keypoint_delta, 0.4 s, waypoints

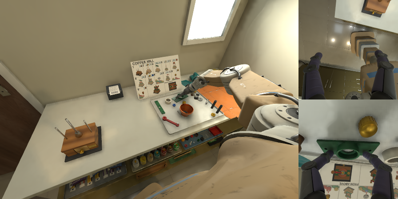R 261 566 675, -29 85 43, -83 0 -55, 72, tips 0 -45 146, 0 44 146. L -417 156 -17, 0 100 0, 81 0 58, 126, tips 0 75 146, 0 -74 147. Base. Head -36 42. Camera 593, 0 67 74, 100 0 0

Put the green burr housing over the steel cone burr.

R500502500484499489515499511t500512500i500488500 L500500500 B500500500
